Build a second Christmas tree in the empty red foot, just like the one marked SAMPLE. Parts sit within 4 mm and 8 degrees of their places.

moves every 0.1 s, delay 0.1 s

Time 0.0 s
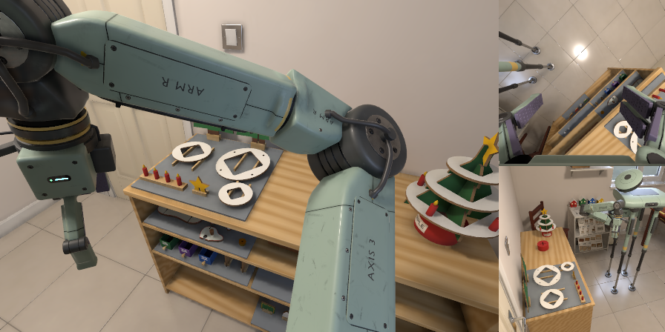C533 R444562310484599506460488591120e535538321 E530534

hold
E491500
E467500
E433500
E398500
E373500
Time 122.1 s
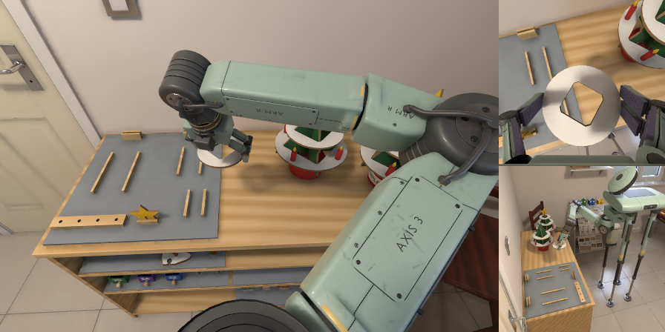C544 R485594362510591541597500476114e562545307 E497546

R538461521
R539465521
R541467522501500499500
R544470523
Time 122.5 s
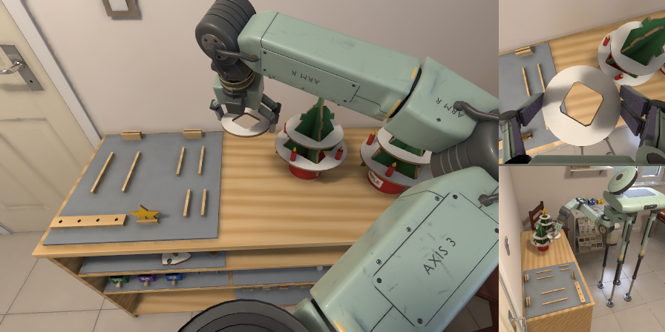C544 R500578371510591541597500476114e567542298 E497546

R545474524
R546480525
R548484526501499499500
R550491526
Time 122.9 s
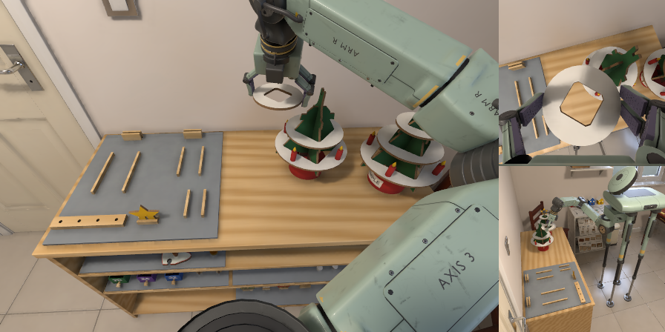C544 R519568381511591541597499477114e571542294 E497546

R550497526
R550503526
R546507525
R534507519
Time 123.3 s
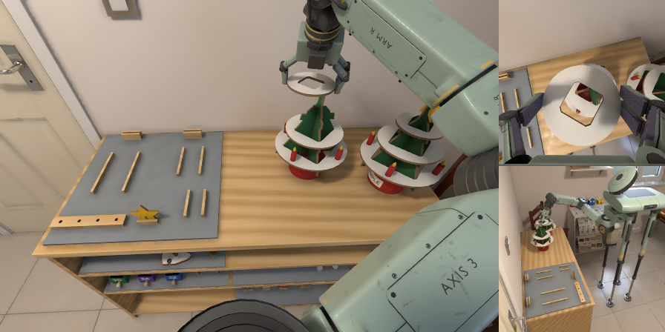C544 R540567392510591541598499478114e573545292 E497546

R523506513
R510503506
hold
hold
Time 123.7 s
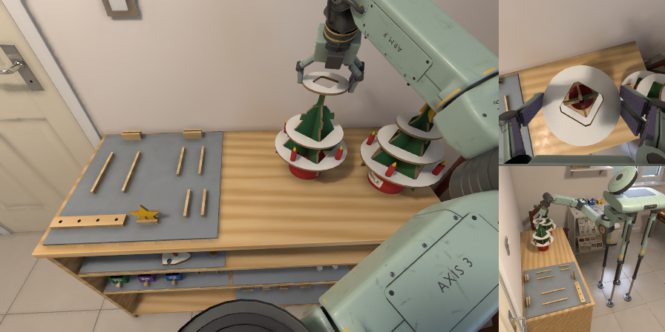C544 R548569396511590542597499478114e573547293 E497546

hold
R500504500e502505500
R500508500e503508501
R500517500
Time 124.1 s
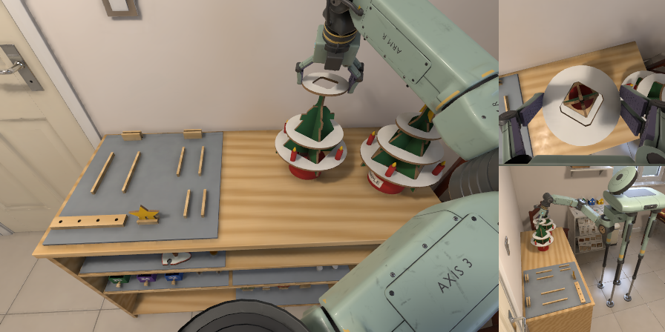C544 R548570396511590542597499478114e573548293 E497546

R500524499500499501500
R500531499
R501532500
R500529500
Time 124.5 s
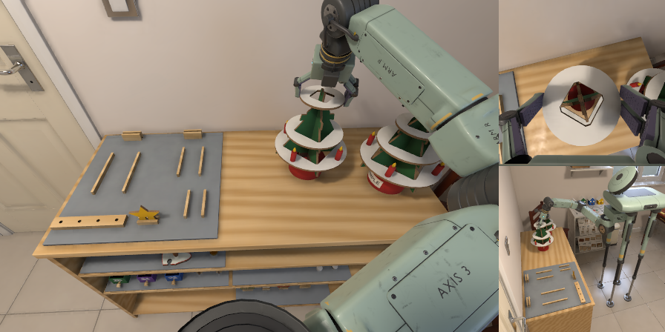C544 R548581396510590542598499478114e576554292 E497546

R500521500
R500515500
R500512500
R500509500
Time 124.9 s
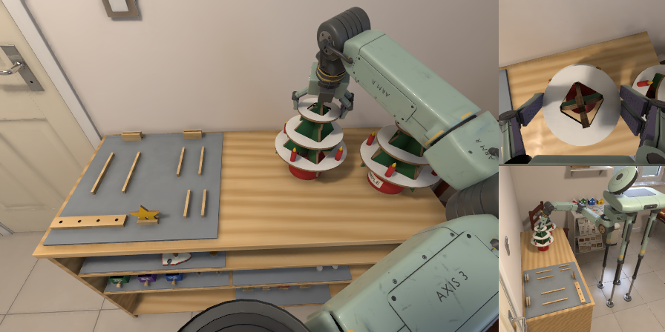C544 R548589396510590542598500478114e578558291 E497546

R500506500
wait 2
R500500500
hold
R500500500500500500510
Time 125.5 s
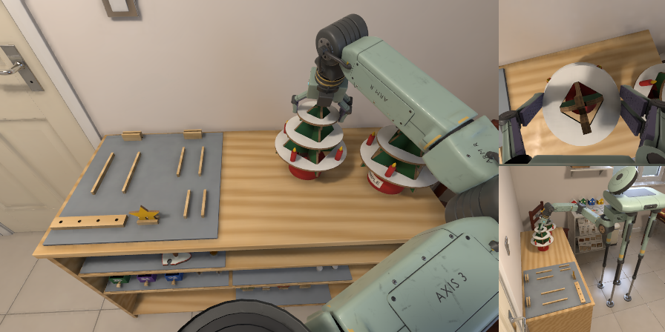C544 R548591396510590542598499478114e578560291 E497546

hold
hold
hold
hold
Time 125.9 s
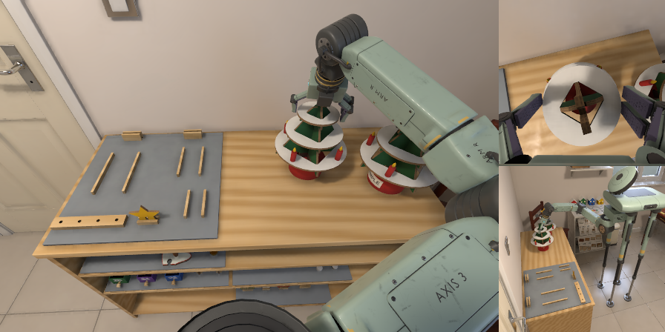C544 R548591396510590542598499478120e578560291 E497546

hold
R500498499
R499494497
R498487494
R498480491
R498470488
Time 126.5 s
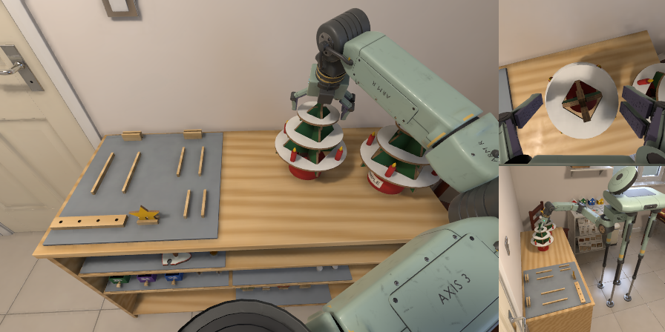C544 R547588395510590542598500478120e578558290 E497546

R497462485
R495458484
R491458483
R482473482500499500500
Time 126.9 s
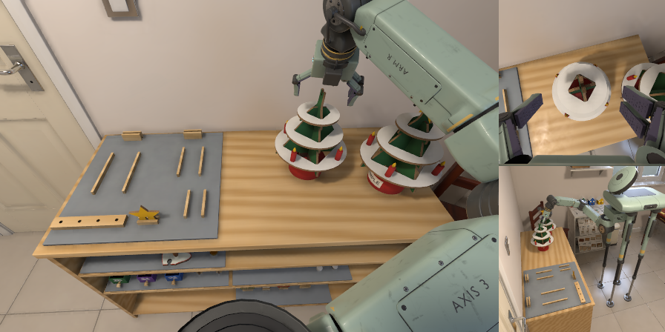C544 R546573388510590542598499478120e577551287 E497546

R471490480501498500478
R461509480502498500500
R454520481502497499500
R450526482502497499500e500508506
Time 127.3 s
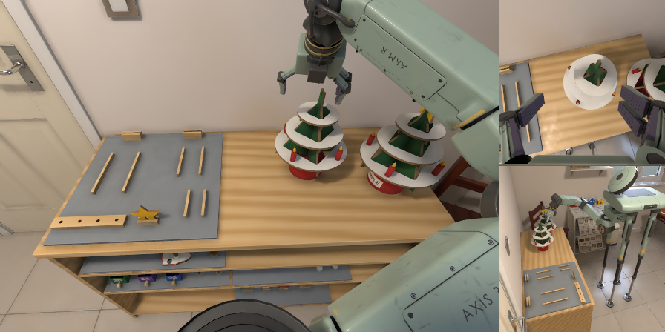C544 R533570380509589545598500481113e577547285 E497546

R450526484502496500500
R448526485502496501500
R449525486503496500500
R449525486503497500500
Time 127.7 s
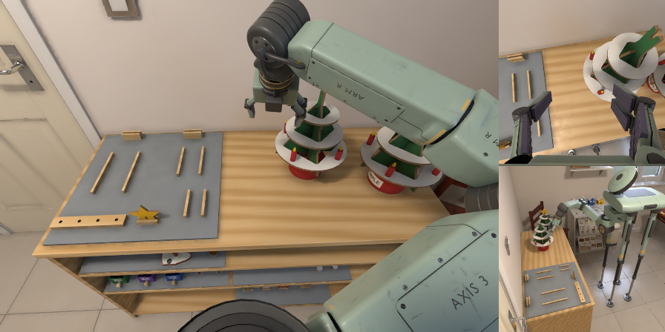C544 R512580373508587548599499485098e576549288 E497546

R450525485502497500500
R448525484502496500500
R450525484503496500500
R449525483503496501500
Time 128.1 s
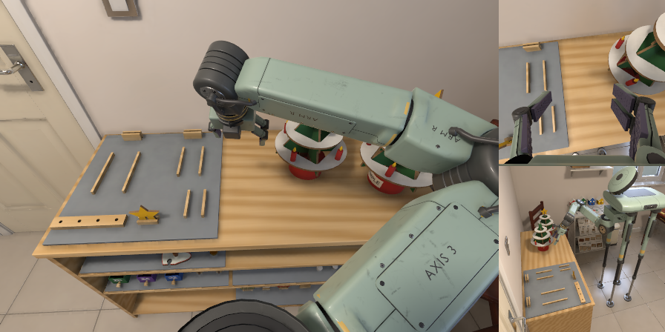C544 R491591367506585552599499490098e571548297 E497546

R450525481502496501500
R451524479502497500500
R452524476503497500500
R452523474503496500500
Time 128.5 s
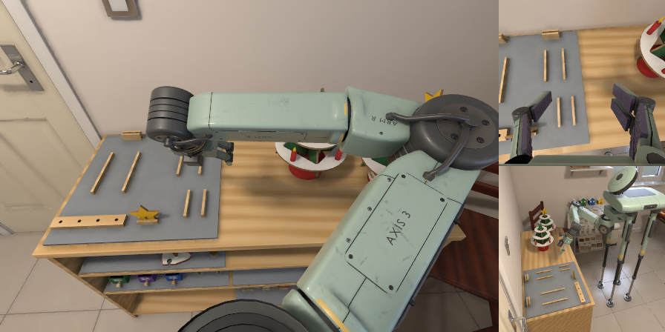C544 R471601359504583556600499494098e560547310 E497546

R454523472502496500500
R456522469502497500500e455503532
R457522466502497500500
R460520464502497501500
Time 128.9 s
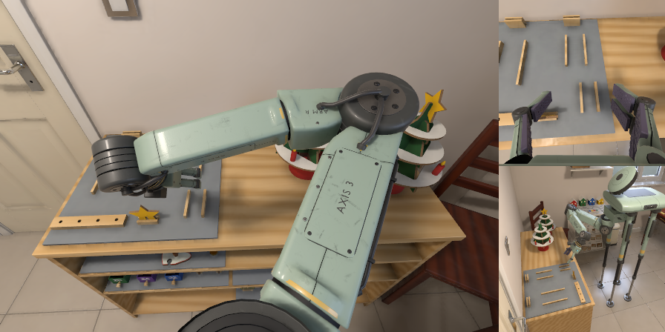C544 R452610347501581559600499499098e542546323 E497546

R460520462502497501500
R462519461502497500500
R467517464502497500500
R476513471
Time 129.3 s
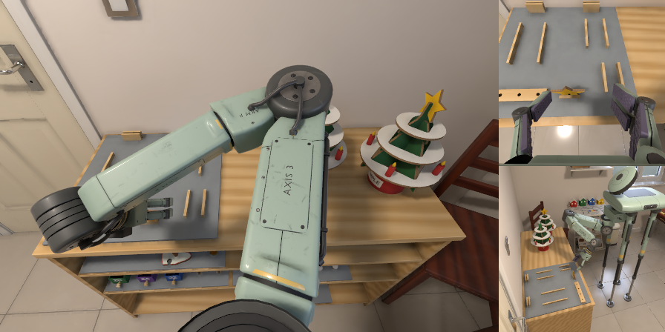C544 R436618332499579562600500503098e518548333 E497546

R484508481
R492504492500500500500
hold
R500500500
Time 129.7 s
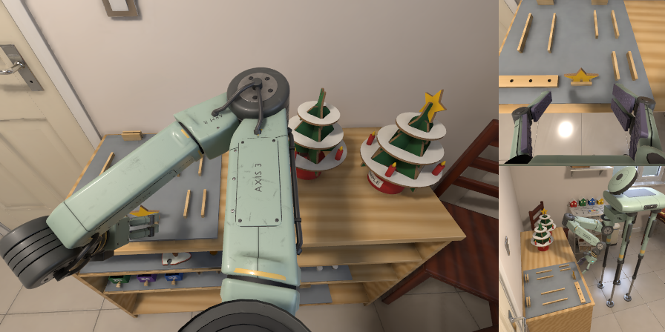C544 R430622325498578562600500504098e504550336 E497546

hold
R500500500
R500502503
R500505508500499500500
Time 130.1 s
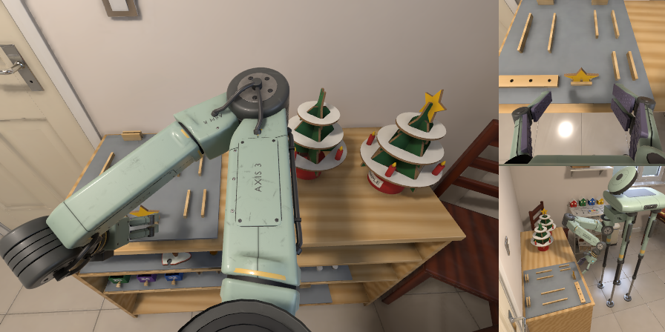C544 R430621325498578562600500504098e504550336 E497546

R499510515
R499514520
R499517522
R499516520
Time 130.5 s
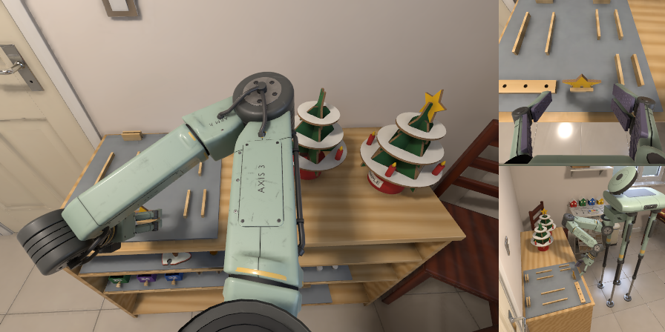C544 R430626331497578562600500505098e506552336 E497546

R499514516
R499512512
R500509508
R500506504
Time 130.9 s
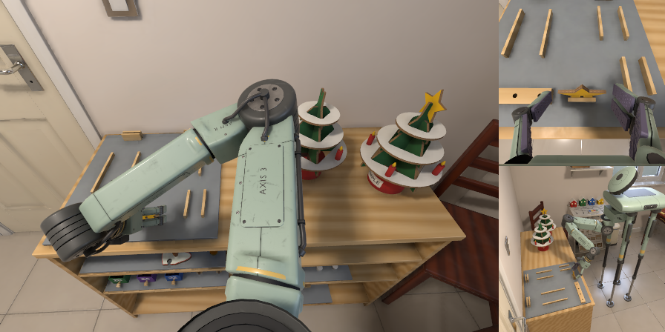C544 R430632338497578562600500505098e508555337 E497546

hold
R500501500
R500500500500500500473
hold
hold
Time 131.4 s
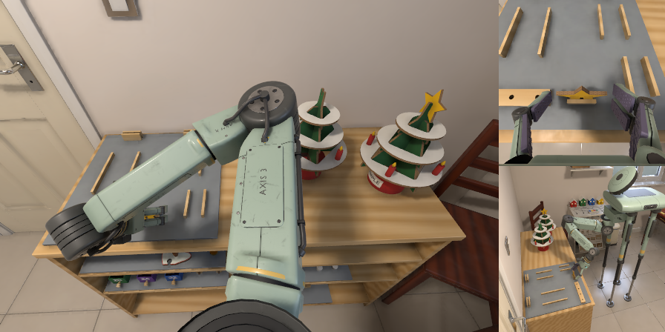C544 R430633338497578562600500505098e509556337 E497546

hold
hold
hold
hold
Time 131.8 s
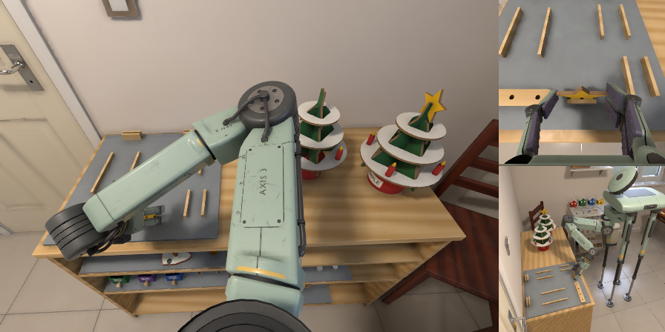C544 R430633338497578562600500505079e509556337 E497546

hold
R500500500500500500490
R500497500
R500493500
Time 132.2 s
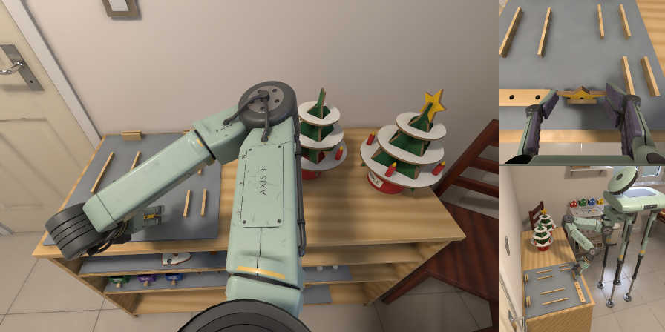C544 R430633338497578562600500505078e509556337 E497546

R500485500
R500479500
R500479500
R500484500
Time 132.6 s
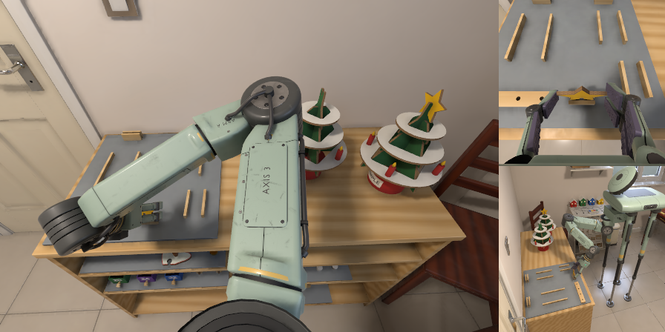C544 R430627338497578562600500505078e510553336 E497546

R500491500
hold
hold
hold
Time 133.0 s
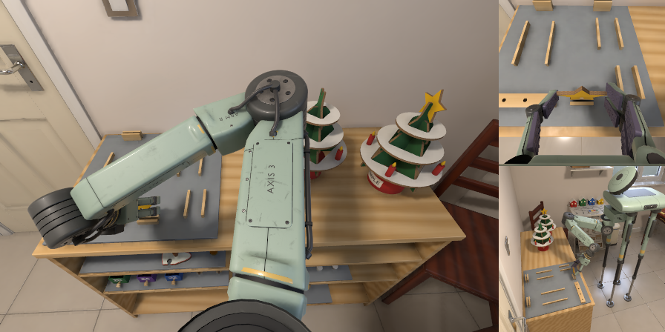C544 R430623338497578562600500505078e511551336 E497546

R505496503
R512490506
R523480510
R532472514
R538468517e557495481
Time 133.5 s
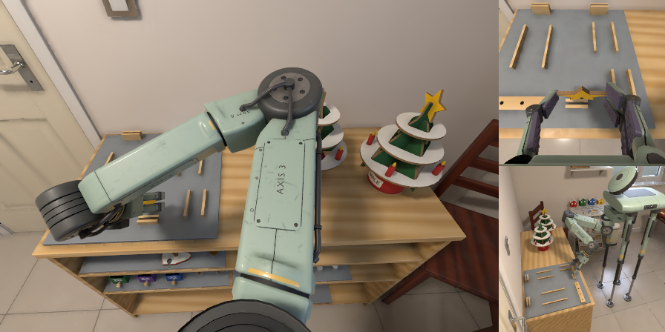C544 R434619340497578562600500505078e518549334 E497546

R540468519500500500500e558506479
R542468520e557504474
R543467520e553501470
R543467520e548498467
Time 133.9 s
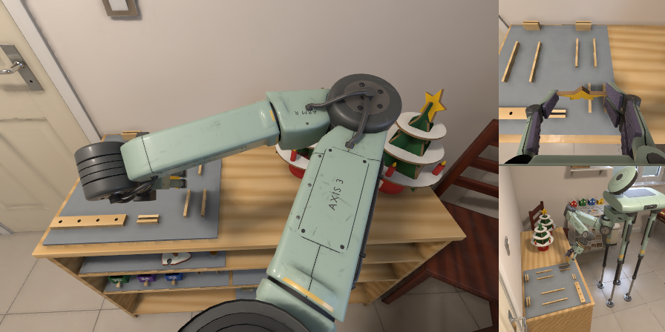C544 R450605348496578562600500505078e541548324 E497546

R542470520
R543470520
R545471520
R545471521
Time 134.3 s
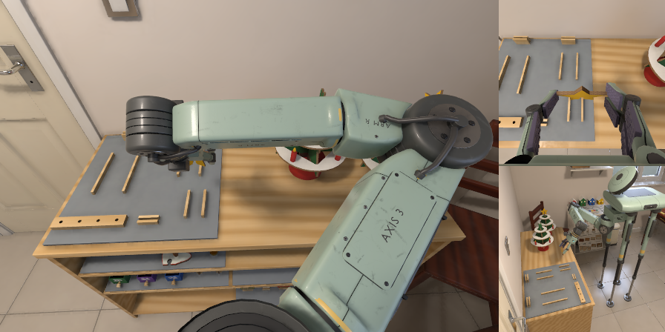C544 R468593356497578562600500505078e560548311 E497546

R544473521
R546474522
R547475521
R547476521e518503471
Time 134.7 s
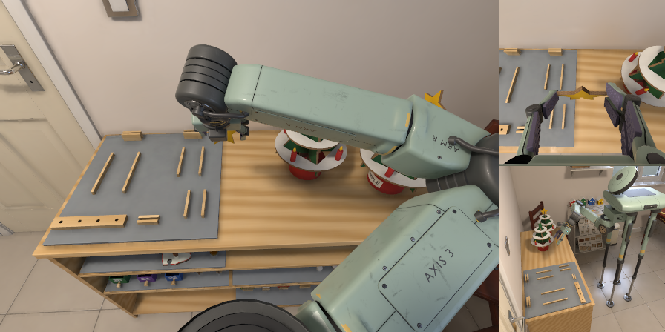C544 R487581364497578562600500505078e572551297 E497546

R547478521e514500473
R547479522
R548480522
R548482522
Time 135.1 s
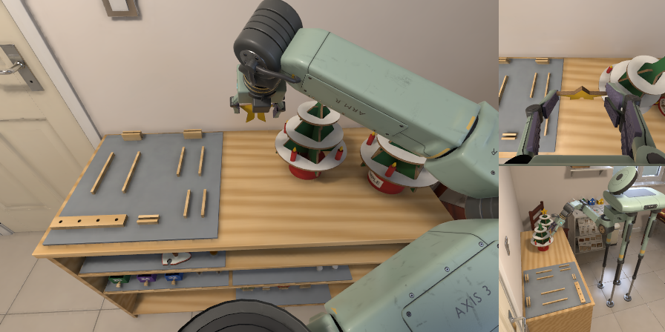C544 R506571373497578562600500505078e578552286 E497546

R549483523
R550484523
R550485523
R550487522
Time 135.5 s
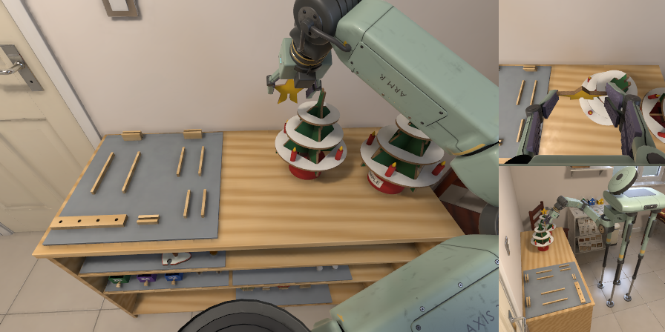C544 R526564383496579562600500505078e581555282 E497546

R547489521
R535493516
R523495511
R511497506
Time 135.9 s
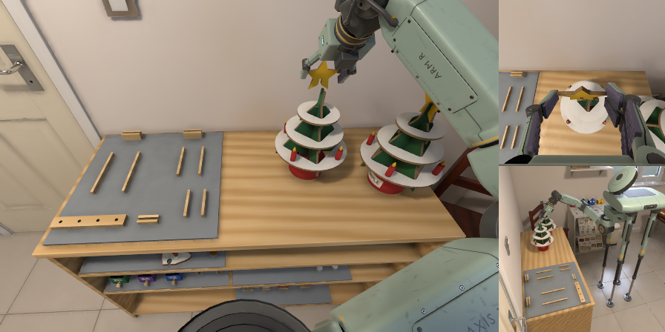C544 R544560391496579562600501505078e581556282 E497546

R504499502
hold
hold
R500502500
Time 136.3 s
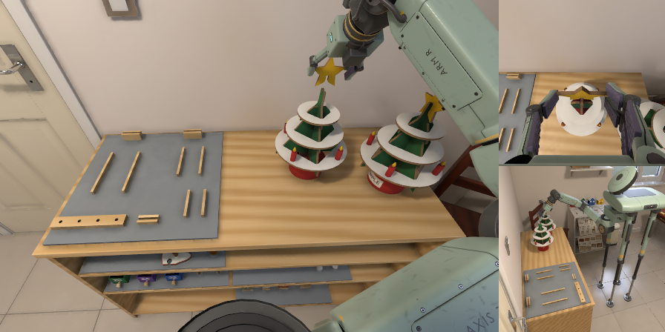C544 R548559392497578562600500505078e581555282 E497546

R500504500501500500500
R500507500
R500510500
R499512500
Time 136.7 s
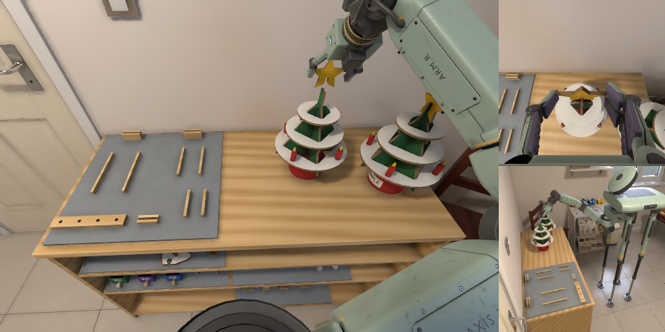C544 R548561392497578563600500505078e582557281 E497546

R500513500
R500513500500501500500
R500512500
R499511500
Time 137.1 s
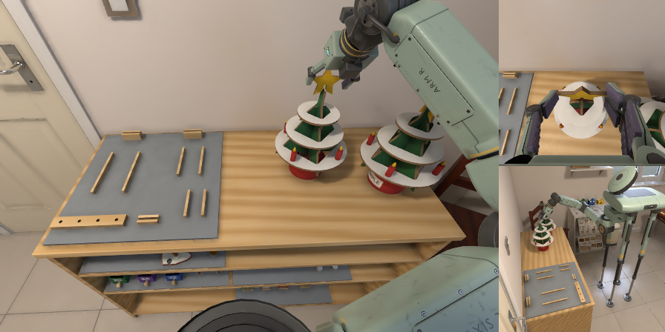C544 R548566392497578563600500504078e583559281 E497546

R500510500
R500510500
R500510500
R500509500
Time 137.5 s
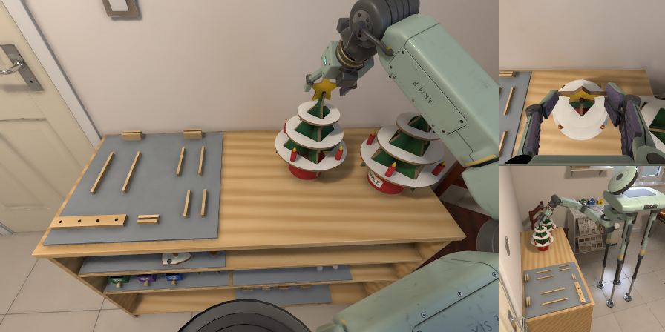C544 R547570393498578563600500504078e583562280 E497546

R500506500
R501503500
hold
R500501500
